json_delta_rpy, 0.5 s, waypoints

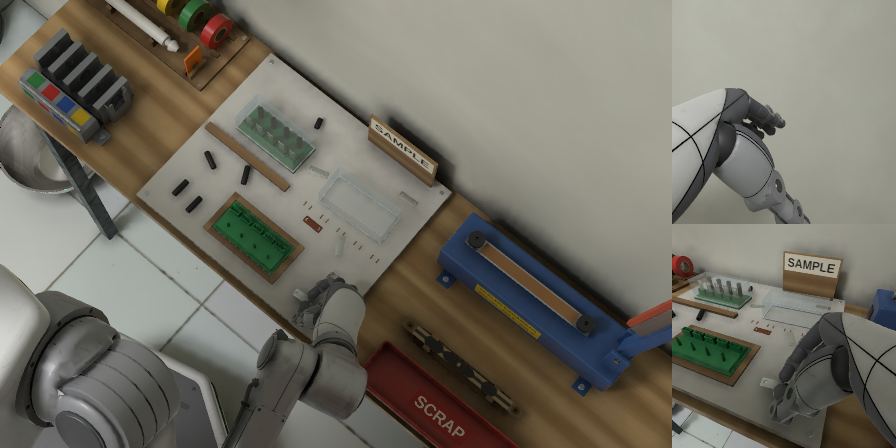R 357 -305 24, 8 52 -85, 99 -16 0, 0, tips 18 40 123, 19 61 124, 7 47 72, -11 45 65. L 442 55 699, 36 -89 -28, -91 -26 -33, 104, tips 9 10 133, 25 -112 135, 7 -113 135, -11 -113 131. Camera -13 -516 1665, 29 13 -95, 44 -90 1

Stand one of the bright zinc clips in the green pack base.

{"right": {"position": {"x": 0.3, "y": 0.5, "z": 5.9}, "rotation": {"roll": 0.1, "pitch": 0.0, "yaw": 0.0}, "thumb": {"thumb_x": 0.0, "thumb_y": 3.0, "thumb_z": -1.1}, "index": {"index_x": 0.3, "index_y": -3.5, "index_z": -1.8}, "middle": {"middle_x": 0.0, "middle_y": -0.2, "middle_z": 0.6}, "ring": {"ring_x": 0.0, "ring_y": 0.1, "ring_z": 0.1}}, "left": {"position": {"x": 0.0, "y": 0.0, "z": -0.1}}}
